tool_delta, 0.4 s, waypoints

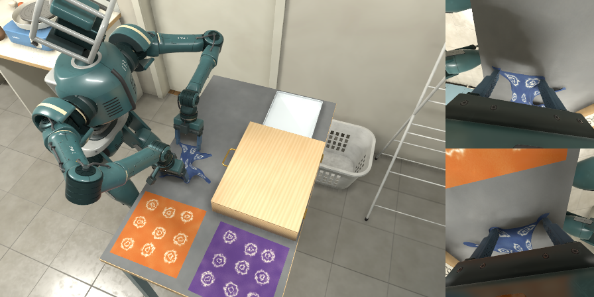R -237 1077 702, 6 98 17, -95 0 33, 92. L -192 1076 853, -12 95 -29, 93 0 -37, 82. Base. Camera 1091, -4 79 61, 100 5 0

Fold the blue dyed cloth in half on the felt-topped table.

R509501516498503501502 L514509514501503498512 B500500500
